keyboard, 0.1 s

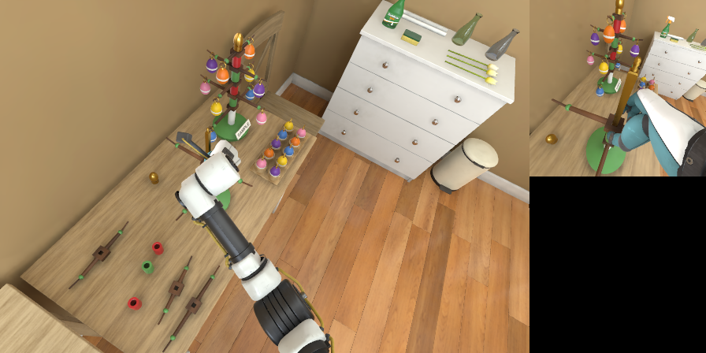R -48 669 448, -38 90 21, 49 0 87, 18, tips 15 23 124, 15 67 125, 7 45 63, -10 43 56, -22 42 50. Base. Camera 904, 14 84 52, 99 -16 0

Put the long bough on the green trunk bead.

> f11 s1 x15
